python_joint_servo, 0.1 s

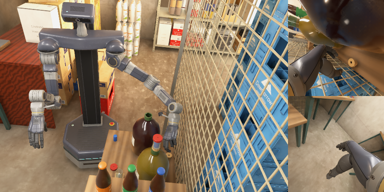R joints 0 29 1 104 0 -96 -1, 531 -198 181, 0 0 -100, 100 0 0, 96, tips 15 -12 123, 21 106 124, 4 106 125, -13 107 122, -28 104 102. L joints 66 64 -66 49 85 -56 -82, 591 532 117, 28 29 -92, -73 68 0, 50, tips 15 -15 124, 24 -79 125, 6 -80 125, -10 -40 66, -21 -39 60. Torso joints 421. Base. Camera 1356 174 1111, -78 16 -61, 14 99 9
right.servo_j([0.000, 0.512, 0.014, 1.808, 0.002, -1.673, -0.013])
right.gripper.move(0.096)
right.move_thumb(0.015, -0.012, 0.123)
right.move_index(0.021, 0.106, 0.124)
right.move_middle(0.004, 0.106, 0.125)
right.move_ring(-0.013, 0.107, 0.122)
right.move_little(-0.028, 0.104, 0.102)
left.servo_j([1.149, 1.124, -1.156, 0.864, 1.481, -0.982, -1.426])
left.gripper.move(0.050)
left.move_thumb(0.015, -0.015, 0.124)
left.move_index(0.024, -0.079, 0.125)
left.move_middle(0.006, -0.080, 0.125)
left.move_ring(-0.010, -0.040, 0.066)
left.move_little(-0.021, -0.039, 0.060)
torso.move(0.421)
base.move(0.000, 0.000, 0.000)

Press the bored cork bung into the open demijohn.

left.servo_j([1.140, 1.080, -1.142, 0.827, 1.487, -0.955, -1.531])
left.gripper.move(0.052)
left.move_thumb(0.015, -0.014, 0.124)
left.move_index(0.023, -0.080, 0.126)
left.move_middle(0.006, -0.081, 0.125)
left.move_ring(-0.011, -0.040, 0.066)
